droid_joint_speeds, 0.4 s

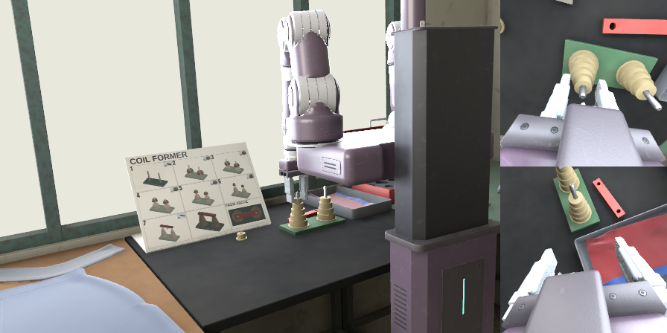R joints 26 51 5 128 -107 -42 -3, 338 -165 148, 6 68 -73, 99 -11 -2, 93. L joints -20 16 56 96 -1 10 26, 339 88 107, 1 0 -100, 9 -100 0, 41. Torso joints 781. Base. Camera -832 747 460, 90 -39 -18, -41 -91 -7

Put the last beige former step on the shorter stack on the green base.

[0.00, 0.00, 0.00, 0.00, 0.00, 0.00, 0.00, 0.02, 0.01, -0.09, -0.04, 0.07, 0.11, 0.05, -0.14, 0.56, 0.000, 0.000, 0.000, 0.000]
